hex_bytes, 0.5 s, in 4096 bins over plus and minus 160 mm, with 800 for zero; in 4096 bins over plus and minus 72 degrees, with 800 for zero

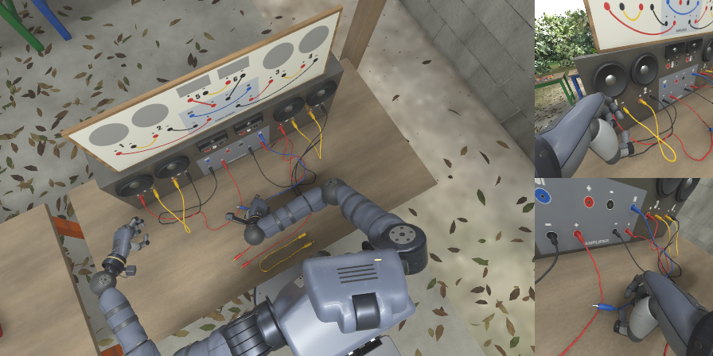R -74 1318 267, -30 94 15, 44 0 90, 11, tips 17 28 107, 17 66 108, 7 43 74, -10 40 66, -21 39 59. L -422 1150 156, 44 81 40, 26 31 -91, 12, tips 17 -28 106, 17 -66 108, 7 -44 74, -10 -40 66, -21 -39 60. Base. Camera 1355, 0 96 29, 100 0 0

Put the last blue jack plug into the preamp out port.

8727F085788C86669DE0B800800800800800800800800800800800800800800800800800800800800800E15800800800800800800800800800800800800800800800800800800
